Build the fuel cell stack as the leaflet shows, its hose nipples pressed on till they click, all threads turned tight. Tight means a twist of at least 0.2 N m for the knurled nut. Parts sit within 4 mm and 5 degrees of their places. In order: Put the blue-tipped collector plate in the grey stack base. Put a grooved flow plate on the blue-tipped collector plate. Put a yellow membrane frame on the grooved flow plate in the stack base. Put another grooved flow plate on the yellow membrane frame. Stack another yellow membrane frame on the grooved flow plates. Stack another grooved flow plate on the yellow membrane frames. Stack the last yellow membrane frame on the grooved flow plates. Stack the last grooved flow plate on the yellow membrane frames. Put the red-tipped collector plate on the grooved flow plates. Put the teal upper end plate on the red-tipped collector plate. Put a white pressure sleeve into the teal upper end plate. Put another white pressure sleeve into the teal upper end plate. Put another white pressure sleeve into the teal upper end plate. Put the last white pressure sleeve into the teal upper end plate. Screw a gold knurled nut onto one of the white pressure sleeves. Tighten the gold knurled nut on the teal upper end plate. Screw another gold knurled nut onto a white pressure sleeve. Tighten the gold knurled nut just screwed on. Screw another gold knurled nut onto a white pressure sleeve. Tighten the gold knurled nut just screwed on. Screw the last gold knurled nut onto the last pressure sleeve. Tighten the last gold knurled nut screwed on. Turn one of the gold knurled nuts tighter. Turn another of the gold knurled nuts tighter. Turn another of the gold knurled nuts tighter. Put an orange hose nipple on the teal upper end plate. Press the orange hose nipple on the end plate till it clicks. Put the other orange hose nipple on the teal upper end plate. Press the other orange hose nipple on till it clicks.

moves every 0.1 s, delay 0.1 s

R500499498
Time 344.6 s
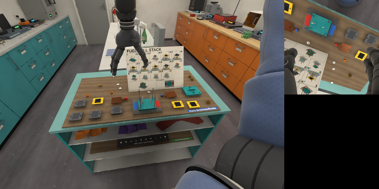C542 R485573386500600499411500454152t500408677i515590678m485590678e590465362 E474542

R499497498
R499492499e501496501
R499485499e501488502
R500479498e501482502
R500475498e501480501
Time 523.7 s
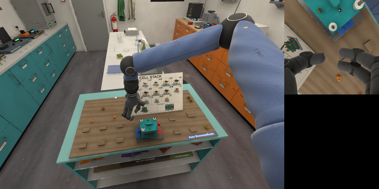C542 R484653373500600499442499419026t500475659i515523660m485523660e584527372 E496542

R455499527501508500500e458505506
R455499528501508500500e452490502
R455499528501507501500e450488500
R455498529501508501500
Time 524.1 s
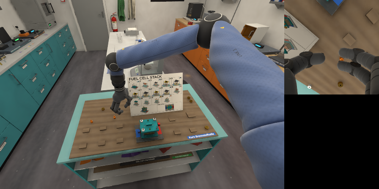C542 R465653385501600499433500426026t500475659i515523660m485523660e564527374 E496542

R456499530501508501500
R460502533501508500500
R466506537501508500500
R475511541501508500500
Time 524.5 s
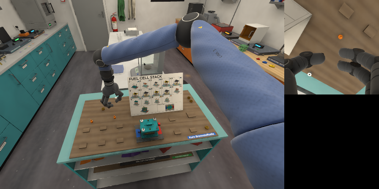C542 R447654398500600499425499434026t500475659i515523660m485523660e545528373 E496542

R486516545502507500500e470520498
R495520547502507501500e474521498
R501521547501508501500
R504522546501508500500
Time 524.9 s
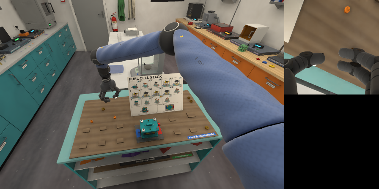C542 R439660416500600499418500443026t500475659i515523660m485523660e531536372 E496542

R505522544502506500500
R503521537502505500500
R503519529502504500500
R502517517
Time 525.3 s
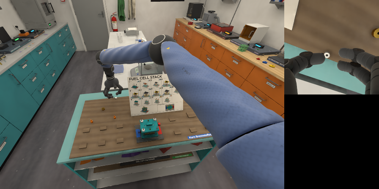C542 R440670435500600499413499451026t500475659i515523660m485523660e521546370 E496542

R502513508
R501509502
hold
hold
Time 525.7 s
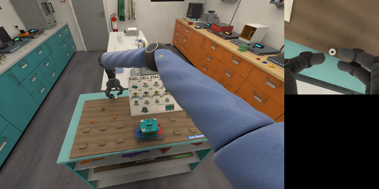C542 R440676440500600500412500453026t500475659i515523660m485523660e517552368 E496542

hold
hold
hold
R501499498
hold
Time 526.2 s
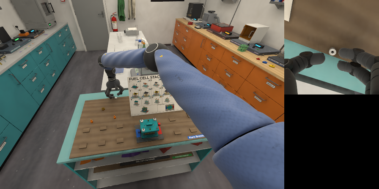C542 R440676440500600500412500452026t500475659i515523660m485523660e517552369 E496542

hold
hold
R500503498
R500508497500501500500
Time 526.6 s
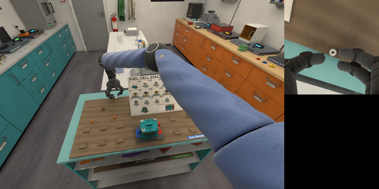C542 R441676440500600500412500453026t500475659i515523660m485523660e517552369 E496542

R500511497
R500512498
R500510498
R499507498
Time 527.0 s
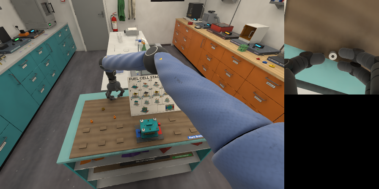C542 R441681439500600500412500453026t500475659i515523660m485523660e517556368 E496542

R499503499
hold
hold
Rt500504500i500496500m500496500
Rt500505500i500495500
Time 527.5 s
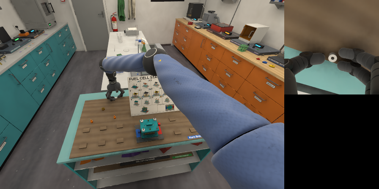C542 R441683440500600500412500453026t500475659i515523660m485523660e516557368 E496542

R500498498m500496500
Rt500503500i500495500m500496500
Rt500503500i500495500m500496500
Rt500503500i500495500m500496500
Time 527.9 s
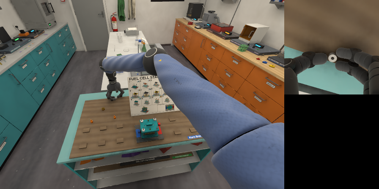C542 R441683439500600500412500453015t500480659i515518660m485518660e516557368 E496542

Rt500504500i500495500m500496500
Rt500504500i500495500m500496500
Rt500504499i500495500m500496500
Rt500499499i500501500m500496500
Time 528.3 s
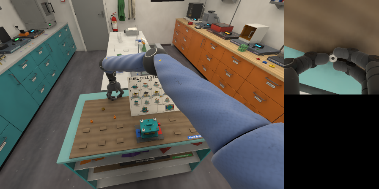C542 R441683439500600500412500453007t500484659i515512660m485514660e516557368 E496542

Rt500500499i500499499m500501500
Rt500502499i500498499m500500499
hold
hold
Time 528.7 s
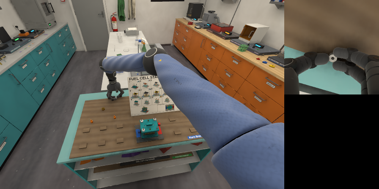C542 R441683439500600500412500453006t500484659i515512660m485513660e516557368 E496542

R500495498m500499500
R500490497
R501484492
R502478485
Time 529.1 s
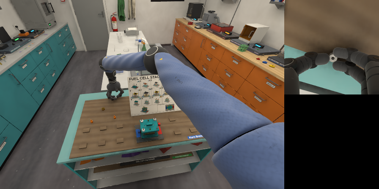C542 R441681439500600500412500453006t500484659i515512660m485513660e517556368 E496542

R504473475
R504469466499501500500
R505467459499502500500
R504466455
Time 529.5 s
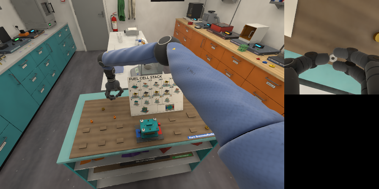C542 R442669428500600501411500454006t500484659i515512660m485513660e528547372 E496542

R505466454499501500500e526477503
R505466454499501500500e520466500
R508468453499502499500e518465498
R512471453e522473498
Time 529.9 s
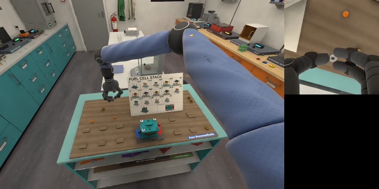C542 R445656409499600501410500456006t500484659i515512660m485513660e541534373 E496542

R522477455498502500500e531480499
R531482459e534473497
R539490463498501500500e537476496
R544495466499501499500
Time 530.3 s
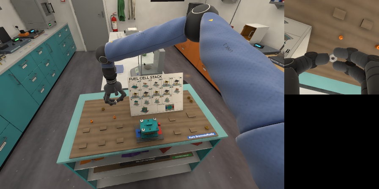C542 R456646392499600501409500458006t500484659i515512660m485513660e554522373 E496542

R547499468499502499500
R547500469
R547500470498502500500e547498494
R547499470
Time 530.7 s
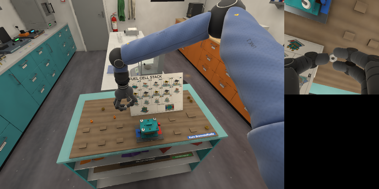C542 R476646379500600501409500460006t500484659i515512660m485513660e573517372 E496542

R547499469499501499500
R547500469499501499500
R547500470499502499500e547500488
R547500470e546500486
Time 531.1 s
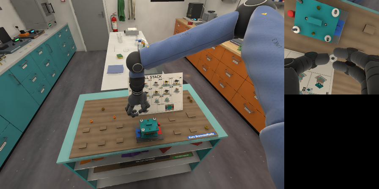C542 R496646367499600501408500462006t500484659i515512660m485513660e593516368 E496542

R545500471499501499500e545501485
R542500473500502499500e543502484
R535501477e536504486
R526504482e528504489
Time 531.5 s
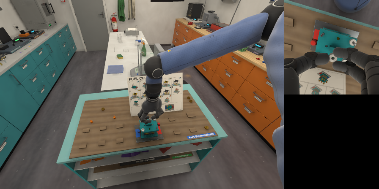C542 R515647356500600501407500464006t500484659i515512660m485513660e611516362 E496542

R515507489
R506507495499501500500
R501504498
hold
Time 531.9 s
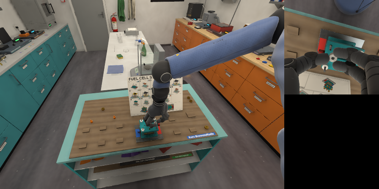C542 R521649352499600500406499465006t500484659i515512660m485513660e618518360 E496542

R499499498
R499499498
hold
hold
hold
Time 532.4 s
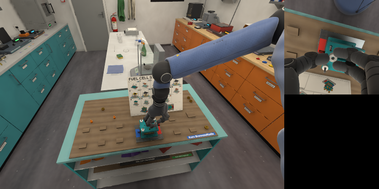C542 R521650352499600500406499465006t500484659i515512660m485513660e619519359 E496542

R498499499
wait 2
R499499499
hold
R501499498
R503500496
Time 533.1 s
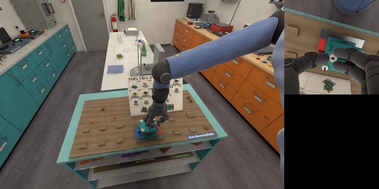C542 R521650352499600500406499465006t500484659i515512660m485513660e619519360 E496542

R505502494
R504504494
R502504496
R500504498
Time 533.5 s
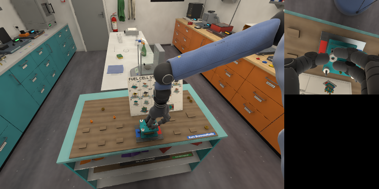C542 R523651351499600500406499465006t500484659i515512660m485513660e620520359 E496542

R500504499
R499504499
R499502499
hold
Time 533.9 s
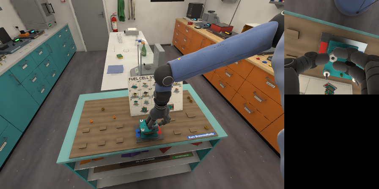C542 R524653350500600500406499465006t500484659i515512660m485513660e620522359 E496542

hold
R499503499t500501500i500498499m500498499
R499508499
R499511499
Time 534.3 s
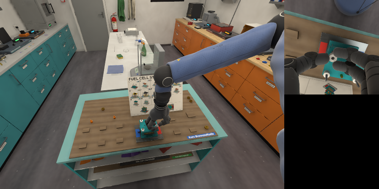C542 R523655351500600500406500465006t500484659i515512660m485513660e620522360 E496542

R499511499
R499508499e498505501
R499504499e499502500
Re501502500
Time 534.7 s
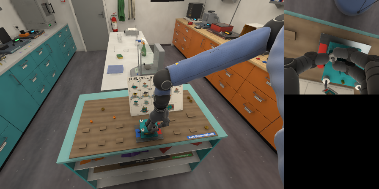C542 R523659350500600500406500465006t500484659i515512660m485512659e619526361 E496542

hold
hold
Rm500499500
Rt500500499i500499500m500499500
Rt500498500i500502500m500502500
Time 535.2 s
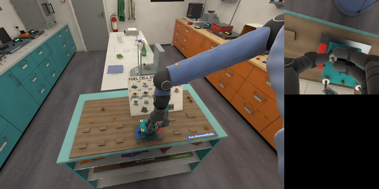C542 R523659351500600500406500465006t500484659i515512660m485512659e619525361 E496542

Rt500497500i500503500m500503500
Rt500496500i500505500m500505500
Rt500494500i500509500m500507500
Rm500508500
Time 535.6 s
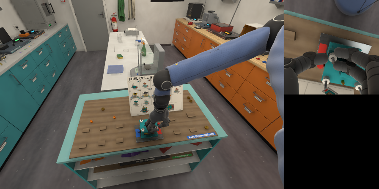C542 R524659351500600500406500465011t500481659i515514660m485515660e619526361 E496542

Ri500505500m500507501
Rm500506501
Rm500502501
R499496499t500501500m500499500
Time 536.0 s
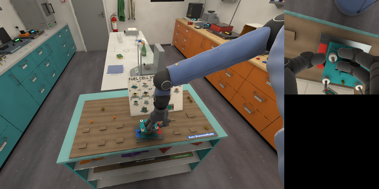C542 R523659351500600500406500465023t500476659i515522660m485523660e619526361 E496542

R499491498
R499483498
R499475499
R499471499
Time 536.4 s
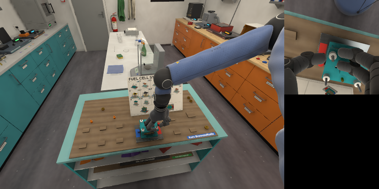C542 R524656350499600500406499465022t500477659i515522660m485522660e620523360 E496542

R499473499
R499481499500500499500
hold
hold
